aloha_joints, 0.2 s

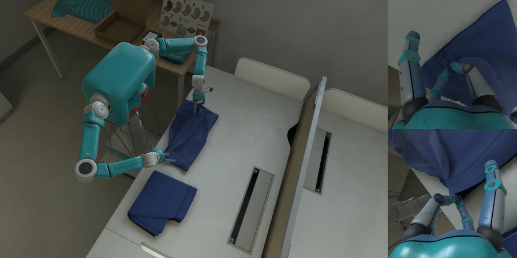R joints 47 77 -55 117 -72 49 -45, 407 -224 48, 6 65 -76, -14 -75 -65, 0, tips 0 5 118, 75 0 122, 0 11 125, -83 0 119. L joints 76 59 -73 117 -103 81 75, 442 207 54, 14 -1 -99, 99 1 14, 0, tips 0 2 122, 76 0 122, 0 -11 121, -75 0 122. Torso joints 334. Base. Camera 776 -820 1392, -18 52 -84, 91 42 7
[1.318, 1.038, -1.267, 2.039, -1.795, 1.410, 1.303, 0.00, 0.000, 0.002, 0.122, 0.076, 0.000, 0.122, 0.000, -0.011, 0.121, -0.075, 0.000, 0.122, 0.819, 1.342, -0.955, 2.036, -1.259, 0.858, -0.778, 0.00, 0.000, 0.005, 0.118, 0.075, 0.000, 0.122, 0.000, 0.011, 0.125, -0.083, 0.000, 0.119, 0.334, 0.000, 0.000, 0.000]

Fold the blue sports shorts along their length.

[1.315, 1.038, -1.268, 2.038, -1.795, 1.409, 1.302, 0.00, 0.000, -0.026, 0.095, 0.076, 0.000, 0.122, 0.000, 0.028, 0.084, -0.075, 0.000, 0.122, 0.819, 1.341, -0.958, 2.039, -1.267, 0.855, -0.774, 0.00, 0.000, 0.026, 0.097, 0.075, 0.000, 0.121, 0.000, -0.032, 0.079, -0.085, 0.000, 0.117, 0.334, 0.000, 0.000, 0.000]
